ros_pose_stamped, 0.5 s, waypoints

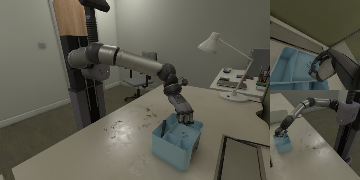R 703 -176 115, 7 4 -100, 77 -64 3, 0, tips 14 30 91, 16 46 92, 5 37 54, -8 36 47. Camera 774 -589 396, -53 77 -35, 83 56 -2
pose: {position: {x: 0.7027, y: -0.1758, z: 0.1145}, orientation: {x: -0.904, y: -0.425, z: -0.039, w: 0.003}}
gripper: {position: 0.0000}
thumb: {thumb_x: 0.0144, thumb_y: 0.0305, thumb_z: 0.0906}
index: {index_x: 0.0158, index_y: 0.0456, index_z: 0.0921}
middle: {middle_x: 0.0054, middle_y: 0.0374, middle_z: 0.0535}
ring: {ring_x: -0.0084, ring_y: 0.0356, ring_z: 0.0475}

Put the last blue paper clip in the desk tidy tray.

pose: {position: {x: 0.7175, y: -0.1673, z: 0.0771}, orientation: {x: -0.912, y: -0.408, z: -0.042, w: 0.001}}
thumb: {thumb_x: 0.0146, thumb_y: 0.0344, thumb_z: 0.0886}
index: {index_x: 0.0164, index_y: 0.0414, index_z: 0.0895}
middle: {middle_x: 0.0054, middle_y: 0.0370, middle_z: 0.0538}
ring: {ring_x: -0.0084, ring_y: 0.0356, ring_z: 0.0474}
